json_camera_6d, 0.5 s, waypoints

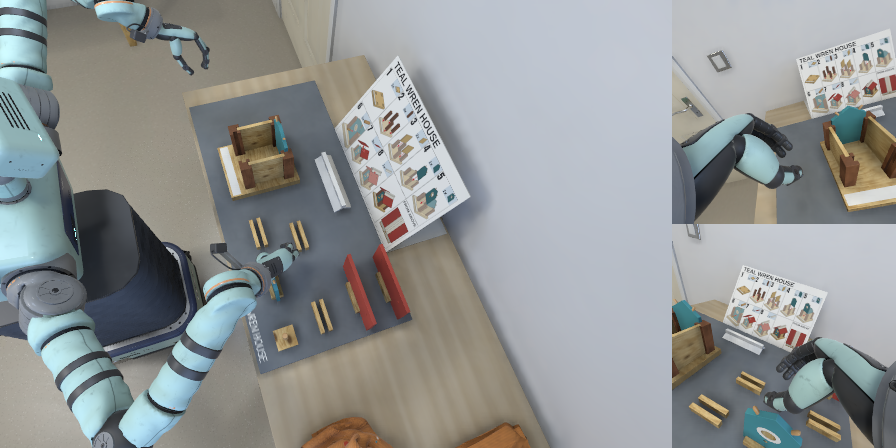R -131 60 863, -24 -12 96, 94 -28 20, 29, tips 12 18 105, 18 60 105, 3 60 105. L -332 -375 967, 19 68 70, -80 52 -29, 23, tips 13 -21 104, 17 -57 106, 3 -57 105. Base. Camera 1044, 9 -38 -92
{"right": {"position": [-0.131, 0.060, 0.863], "rotation": [-0.246, -0.952, -0.184, 0.939, -0.281, 0.198], "gripper": 0.029, "thumb": [0.012, 0.018, 0.105], "index": [0.018, 0.060, 0.105], "middle": [0.003, 0.060, 0.105]}, "left": {"position": [-0.332, -0.375, 0.967], "rotation": [0.565, 0.509, -0.649, -0.802, 0.524, -0.287], "gripper": 0.023, "thumb": [0.013, -0.021, 0.104], "index": [0.017, -0.057, 0.106], "middle": [0.003, -0.057, 0.105]}, "base": [0.000, 0.000, 0.000]}

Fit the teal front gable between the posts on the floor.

{"right": {"position": [-0.133, 0.114, 0.869], "rotation": [-0.244, -0.953, -0.181, 0.938, -0.279, 0.203], "gripper": 0.029, "thumb": [0.013, 0.018, 0.105], "index": [0.018, 0.060, 0.105], "middle": [0.003, 0.060, 0.105]}, "left": {"position": [-0.332, -0.375, 0.967], "rotation": [0.566, 0.510, -0.648, -0.801, 0.525, -0.287], "gripper": 0.022, "thumb": [0.013, -0.022, 0.104], "index": [0.018, -0.056, 0.106], "middle": [0.003, -0.056, 0.105]}, "base": [0.000, 0.000, 0.000]}
